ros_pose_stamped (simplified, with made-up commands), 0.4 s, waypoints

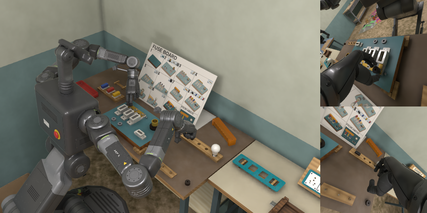R 359 -416 171, 0 0 -100, 100 0 0, 15, tips 18 25 107, 17 68 108, 6 43 74, -10 40 66, -21 39 60. L 429 71 80, 0 1 -100, 68 73 1, 30, tips 16 -25 124, 24 -70 125, 6 -70 125, -9 -41 59, -22 -40 53. Base. Camera -507 -1193 1272, 53 58 -62, 74 -67 1
right_pose: {position: {x: 0.3588, y: -0.4155, z: 0.1715}, orientation: {x: -0.707, y: -0.707, z: 0.000, w: 0.002}}
right_gripper: {position: 0.0155}
right_thumb: {thumb_x: 0.0176, thumb_y: 0.0254, thumb_z: 0.1068}
right_index: {index_x: 0.0172, index_y: 0.0683, index_z: 0.1080}
right_middle: {middle_x: 0.0065, middle_y: 0.0434, middle_z: 0.0739}
right_ring: {ring_x: -0.0100, ring_y: 0.0403, ring_z: 0.0662}
right_little: {little_x: -0.0211, little_y: 0.0392, little_z: 0.0596}
left_pose: {position: {x: 0.4293, y: 0.0712, z: 0.0799}, orientation: {x: -0.365, y: -0.931, z: -0.005, w: 0.002}}
left_gripper: {position: 0.0298}
left_thumb: {thumb_x: 0.0162, thumb_y: -0.0251, thumb_z: 0.1241}
left_index: {index_x: 0.0237, index_y: -0.0702, index_z: 0.1254}
left_middle: {middle_x: 0.0062, middle_y: -0.0695, middle_z: 0.1250}
left_ring: {ring_x: -0.0093, ring_y: -0.0406, ring_z: 0.0589}
left_little: {little_x: -0.0216, little_y: -0.0397, little_z: 0.0534}
base: {forward: 0.0000, left: 0.0000, turn_left: 0.000}

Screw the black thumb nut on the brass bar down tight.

right_pose: {position: {x: 0.3582, y: -0.4161, z: 0.1718}, orientation: {x: -0.707, y: -0.707, z: 0.000, w: 0.002}}
right_gripper: {position: 0.0156}
right_thumb: {thumb_x: 0.0176, thumb_y: 0.0262, thumb_z: 0.1068}
right_index: {index_x: 0.0172, index_y: 0.0684, index_z: 0.1081}
right_middle: {middle_x: 0.0065, middle_y: 0.0432, middle_z: 0.0736}
right_ring: {ring_x: -0.0101, ring_y: 0.0402, ring_z: 0.0655}
right_little: {little_x: -0.0212, little_y: 0.0392, little_z: 0.0593}
left_pose: {position: {x: 0.4283, y: 0.0705, z: 0.0805}, orientation: {x: 0.028, y: -1.000, z: -0.001, w: 0.000}}
left_gripper: {position: 0.0310}
left_thumb: {thumb_x: 0.0158, thumb_y: -0.0241, thumb_z: 0.1241}
left_index: {index_x: 0.0227, index_y: -0.0702, index_z: 0.1254}
left_middle: {middle_x: 0.0062, middle_y: -0.0695, middle_z: 0.1255}
left_ring: {ring_x: -0.0104, ring_y: -0.0405, ring_z: 0.0633}
left_little: {little_x: -0.0214, little_y: -0.0396, little_z: 0.0573}
base: {forward: -0.0001, left: 0.0000, turn_left: 0.000}
